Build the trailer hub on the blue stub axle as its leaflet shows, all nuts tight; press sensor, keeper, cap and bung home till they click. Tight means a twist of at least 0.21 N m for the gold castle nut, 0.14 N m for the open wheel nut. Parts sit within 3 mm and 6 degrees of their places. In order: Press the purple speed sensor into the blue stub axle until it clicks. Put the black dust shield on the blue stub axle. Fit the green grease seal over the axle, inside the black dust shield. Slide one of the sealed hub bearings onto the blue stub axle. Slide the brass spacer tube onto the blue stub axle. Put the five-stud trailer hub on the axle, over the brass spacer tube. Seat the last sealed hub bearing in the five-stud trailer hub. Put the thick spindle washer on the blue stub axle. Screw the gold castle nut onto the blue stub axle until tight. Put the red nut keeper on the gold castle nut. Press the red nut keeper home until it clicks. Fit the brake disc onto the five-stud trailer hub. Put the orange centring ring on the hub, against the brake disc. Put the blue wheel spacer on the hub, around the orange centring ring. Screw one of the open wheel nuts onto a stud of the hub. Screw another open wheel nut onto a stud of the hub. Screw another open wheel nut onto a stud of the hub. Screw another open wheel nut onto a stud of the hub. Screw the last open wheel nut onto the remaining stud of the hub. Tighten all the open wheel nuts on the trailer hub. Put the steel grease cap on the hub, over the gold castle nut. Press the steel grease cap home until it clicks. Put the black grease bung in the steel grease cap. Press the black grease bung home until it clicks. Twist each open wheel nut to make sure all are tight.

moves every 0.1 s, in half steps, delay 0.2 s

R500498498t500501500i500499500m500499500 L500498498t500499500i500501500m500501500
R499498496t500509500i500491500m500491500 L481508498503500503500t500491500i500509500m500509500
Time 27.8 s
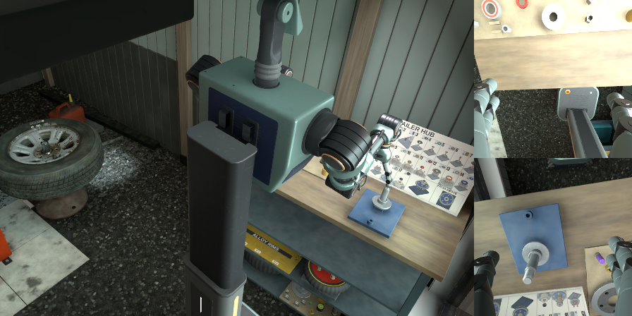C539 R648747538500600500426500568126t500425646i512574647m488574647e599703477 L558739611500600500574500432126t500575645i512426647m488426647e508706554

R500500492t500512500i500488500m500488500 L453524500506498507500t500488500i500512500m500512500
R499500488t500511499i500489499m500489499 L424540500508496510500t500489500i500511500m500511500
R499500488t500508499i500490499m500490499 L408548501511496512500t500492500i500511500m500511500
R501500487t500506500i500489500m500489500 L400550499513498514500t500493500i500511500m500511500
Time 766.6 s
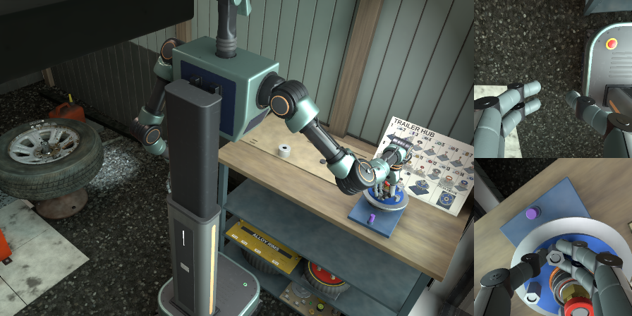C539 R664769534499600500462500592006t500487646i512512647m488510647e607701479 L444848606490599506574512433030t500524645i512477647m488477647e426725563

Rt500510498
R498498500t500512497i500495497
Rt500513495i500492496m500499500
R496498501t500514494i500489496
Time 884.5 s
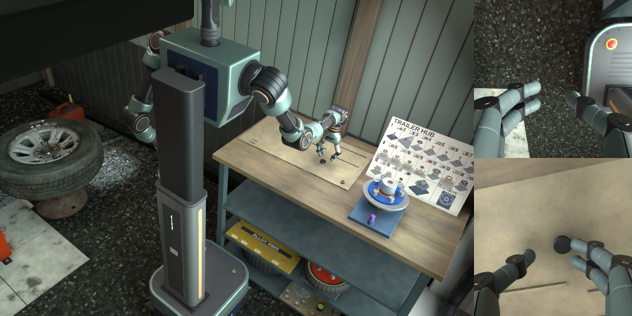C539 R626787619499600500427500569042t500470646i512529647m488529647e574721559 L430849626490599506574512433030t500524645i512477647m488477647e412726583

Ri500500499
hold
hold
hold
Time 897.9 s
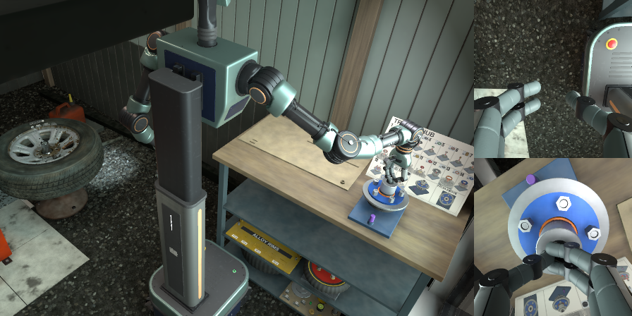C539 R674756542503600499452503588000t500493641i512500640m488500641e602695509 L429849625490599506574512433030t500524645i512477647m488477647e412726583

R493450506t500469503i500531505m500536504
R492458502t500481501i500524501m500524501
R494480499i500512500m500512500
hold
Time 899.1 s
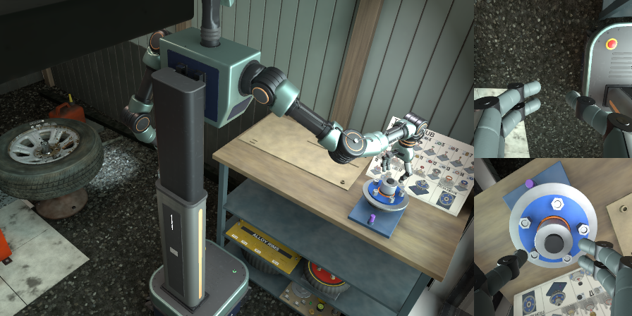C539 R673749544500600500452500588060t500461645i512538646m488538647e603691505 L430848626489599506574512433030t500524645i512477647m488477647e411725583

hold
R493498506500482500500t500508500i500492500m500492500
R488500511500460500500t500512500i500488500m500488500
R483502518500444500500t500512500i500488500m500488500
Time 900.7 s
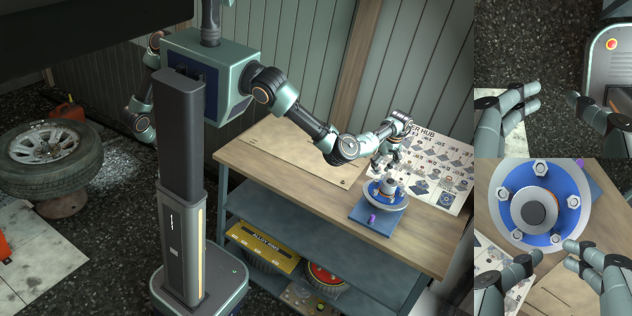C539 R665754555500600500402500478023t500479645i512520646m488520646e601698509 L430848626489599506574512433030t500524645i512477647m488477647e412726583

R498562498
R498534500
hold
hold
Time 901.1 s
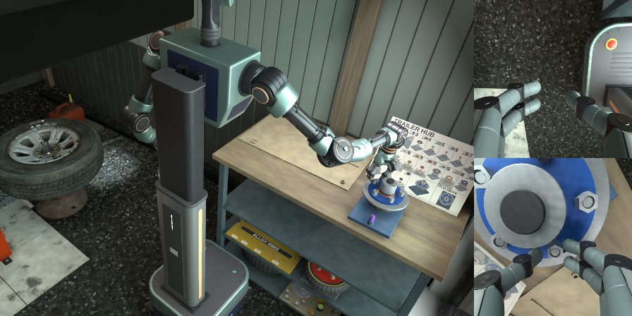C539 R665768556499600500404500472024t500479645i512520646m488520646e598704514 L430848626489599506574512433030t500524645i512477647m488477647e411726583

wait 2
Rt500504500i500496500m500496500
Rt500508500i500493500m500493500
Rt500509497i500493498m500493498
Rt500521490i500483493m500483493
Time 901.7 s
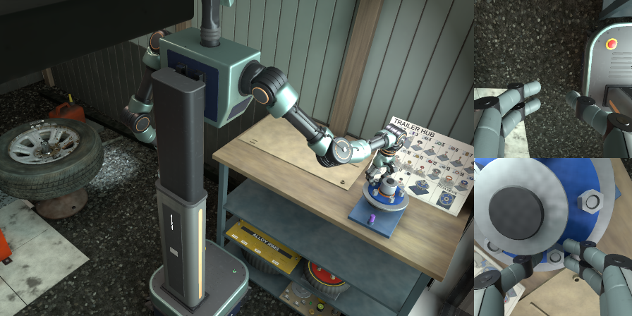C539 R665770556500600500404500472023t500480645i512519646m488519646e597705515 L430848626489599506574512433030t500524645i512477647m488477647e412726583

Rt500529483i500475488m500477489
Rt500522488i500480491m500484493
Ri500481492
Rt500520489m500485493
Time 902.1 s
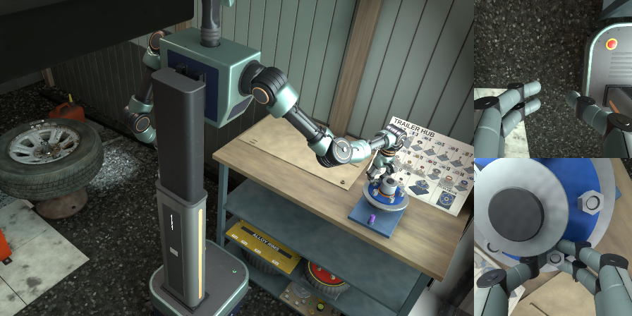C539 R665770556500600500404500473005t500489643i512513645m488510644e597705515 L430848626489599506574512433030t500524645i512477647m488477647e412726583

hold
hold
R496496499500502498500
R496496499500510498500t500523486i500478489m500482491
R496496499502516498500t500527483i500475487m500479489
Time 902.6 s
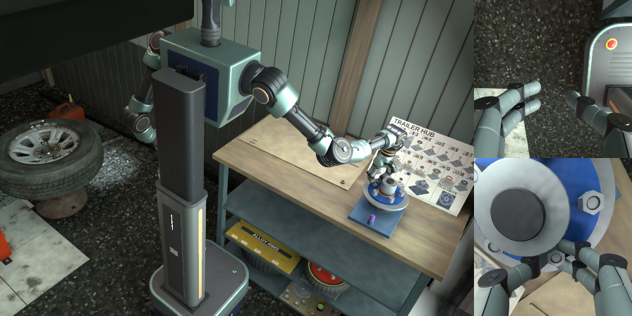C539 R665770556499600500404499473006t500489643i512514646m488511645e597705515 L430848626489599506574512433030t500524645i512477647m488477647e412726583

R498496500502520498500t500528482i500474486m500477488
R498496500502522500500t500525484i500477488m500479489
R498496500500524500500t500528481i500474486m500477488
R496496499500522498500
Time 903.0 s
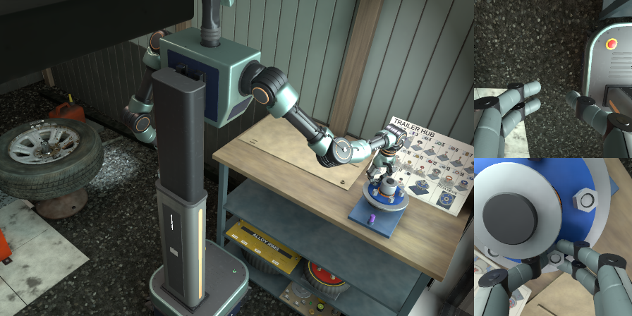C539 R665770556500600500401500484004t500490643i512513646m488510645e597705515 L430848626489599506574512433030t500524645i512477647m488477647e412726583

R496496499500514498500
R496496499502506498500
hold
hold
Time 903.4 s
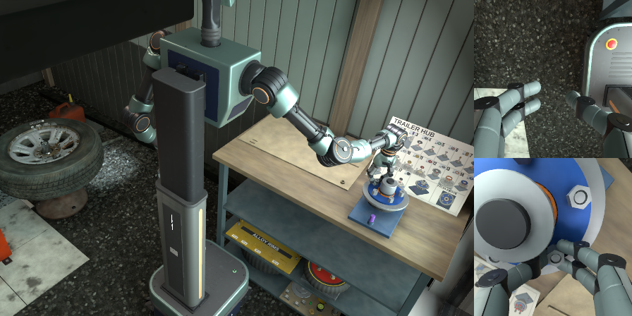C539 R666770556499600500400499495005t500489643i512513646m488510645e598704515 L430848626489599506574512433030t500524645i512477647m488477647e412726583

hold
R490512490498514500500t500525484i500471486m500489494
R487518495500522502500t500522487i500470485m500499500
Rt500519489m500502502
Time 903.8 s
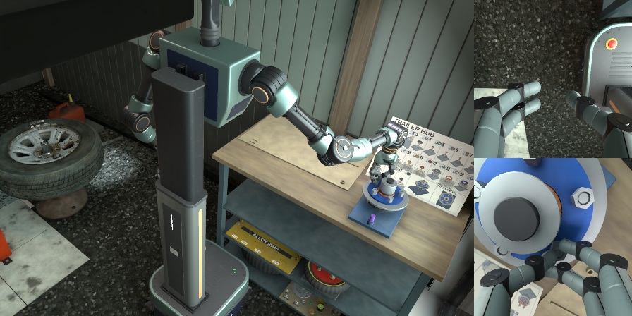C539 R667767556501600500400501495000t500498637i512516647m488488634e598704515 L430849626490599506574512433030t500524645i512477647m488477647e412725583

R489516504500506502500i500469484
hold
Rt500517490i500470485m500502502
Rt500516491i500471486m500503502
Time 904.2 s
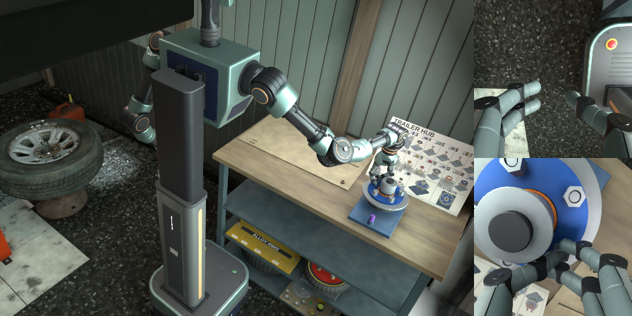C539 R666767555501600500400501505000t500499638i512516647m488489635e598704514 L430848626490599506574512433030t500524645i512477647m488477647e412726583

R488510509t500509495i500479490m500508504
R483500508t500493504i500507503m500517508
R492484502t500477511i500521510m500523509
R498472498t500477511i500521509m500520508
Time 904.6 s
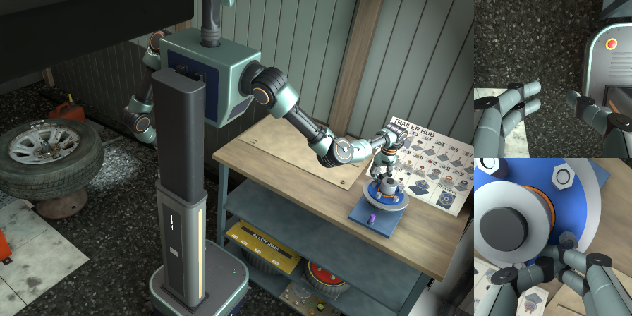C539 R666769556500600499400501505000t500508634i512493637m488493638e598704514 L430848625489599506574512433030t500524645i512477647m488477647e412726583

R498474498t500479510
R498478498m500518507
Rt500480509m500519507
Rt500479509i500519508
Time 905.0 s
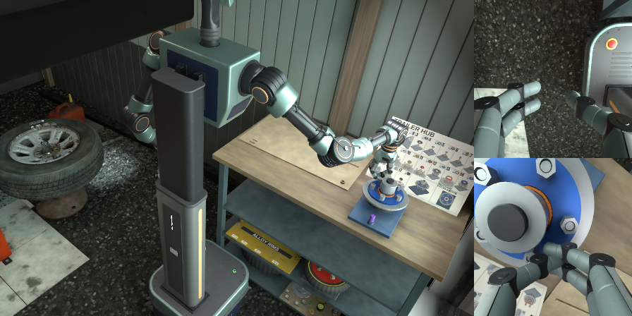C539 R665764556500600500400500504000t500504636i512497639m488497640e598703513 L430848626489599506574512433030t500524645i512477647m488477647e411726583

R498496500
R498496500m500520508
Rt500478508i500520508
hold
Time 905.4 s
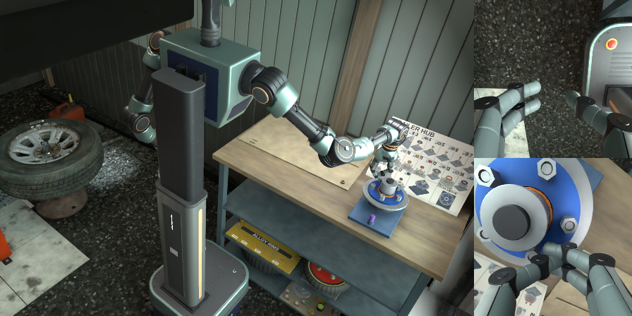C539 R665763556500600500400500504000t500505636i512497639m488497639e599702512 L430848626489599506574512433030t500524645i512477647m488477647e411726583

Rt500478508m500521508
Rt500478508i500521509
Rt500478508i500522509m500522509
Rt500478508
Rt500478508m500523509
Rt500478508i500523509
Rt500477508i500524510m500524510
hold
Rt500477508
hold
Rt500477508m500525510
hold
Ri500525510
hold
